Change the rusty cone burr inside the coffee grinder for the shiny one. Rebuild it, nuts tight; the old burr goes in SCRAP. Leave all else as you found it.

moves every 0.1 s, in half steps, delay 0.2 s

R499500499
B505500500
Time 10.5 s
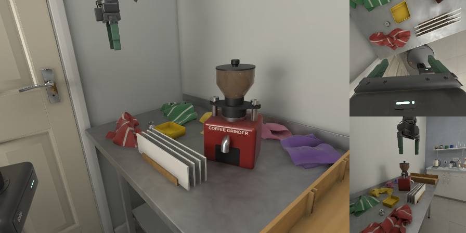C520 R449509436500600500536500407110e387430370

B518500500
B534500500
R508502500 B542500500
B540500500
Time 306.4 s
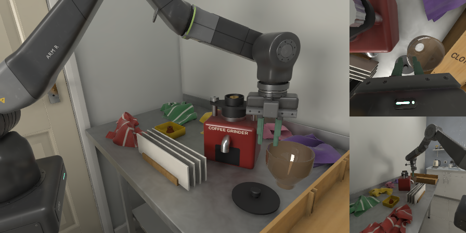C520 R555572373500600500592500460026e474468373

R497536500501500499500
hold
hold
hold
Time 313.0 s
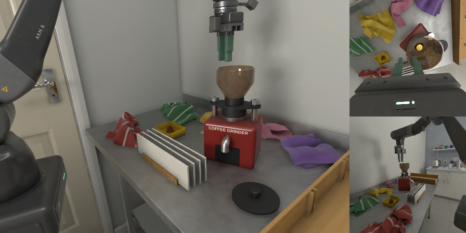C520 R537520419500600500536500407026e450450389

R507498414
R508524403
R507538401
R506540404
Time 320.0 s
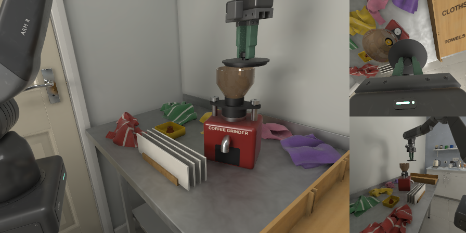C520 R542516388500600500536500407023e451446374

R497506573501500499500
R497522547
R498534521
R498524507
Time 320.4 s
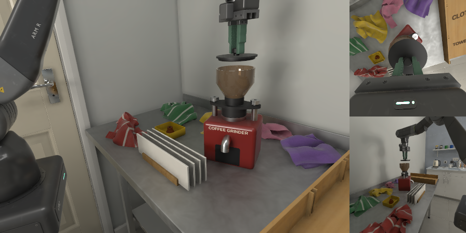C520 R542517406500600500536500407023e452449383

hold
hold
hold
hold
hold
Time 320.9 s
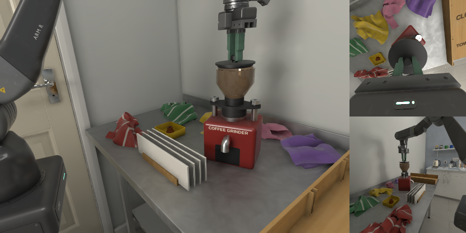C520 R542521408500600500536500407023e452450384

R497498497
R499498496
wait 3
R497504500
R497512500
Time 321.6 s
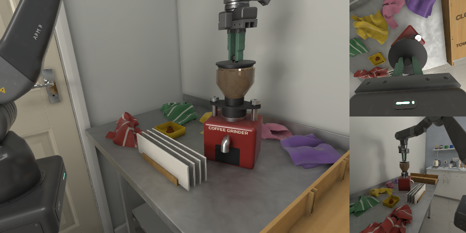C520 R542521407500600500536500407023e453450384

R497514500
R496512498
R497506497
R499500499
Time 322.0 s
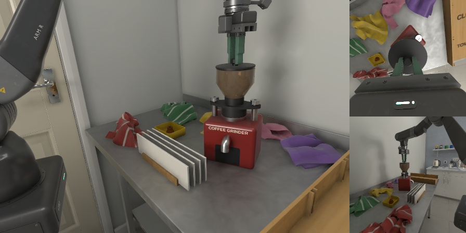C520 R542524408500600500536500407023e453450384

hold
hold
R499500499500500500519
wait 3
R497500500
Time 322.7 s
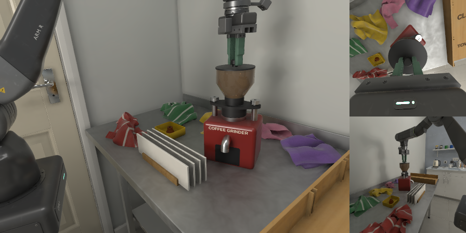C520 R542524407500600500536500407023e453450384

hold
R497486500
R499466499
R494446497
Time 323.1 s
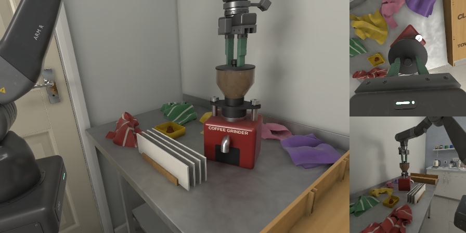C520 R542524407500600500536500407042e453450384

R487434495
R469436490500500500538
R447450481
R437464476
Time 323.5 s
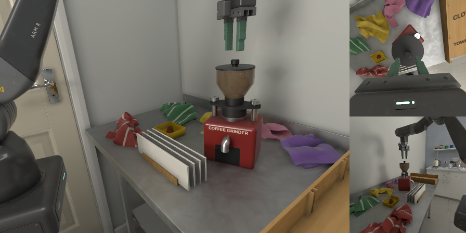C520 R540512407500600500536500407042e451449383

R446478480
R465490489
R485496495
hold
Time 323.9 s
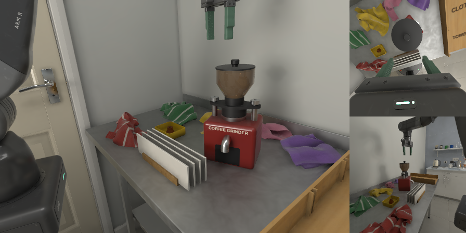C520 R528506403500600500536500407080e440441379

hold
hold
hold
hold
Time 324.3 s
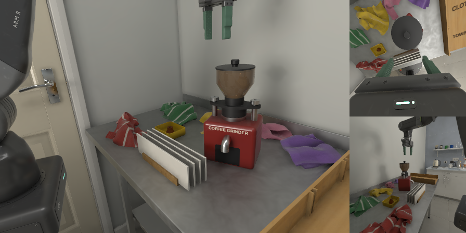C520 R528505403500600500536500407080e438440378

hold
hold
hold
hold
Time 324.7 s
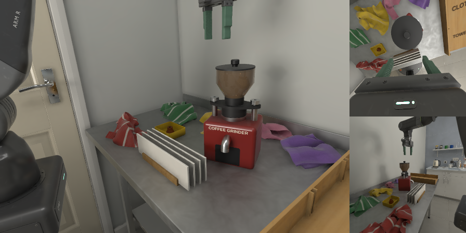C520 R527505402500600500536500407080e438440378

hold
hold
hold
hold
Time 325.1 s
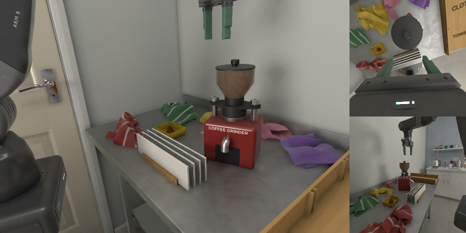C520 R527505402500600500536500407080e438440378

done
